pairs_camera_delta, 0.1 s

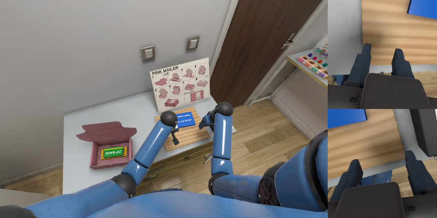R 254 100 873, -10 43 90, 98 -11 16, 68. L 30 135 849, 3 40 91, 98 -19 5, 35. Base. Head -8 56. Camera 887, 0 -57 -82

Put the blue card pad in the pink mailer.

R: position x=-3 y=-28 z=+23 grip=-33 | L: position x=-3 y=-29 z=+24 rotation rx=-0.1 ry=-0.1 rz=+0.0 | base forward=+0 left=+0 turn_left=+0.0
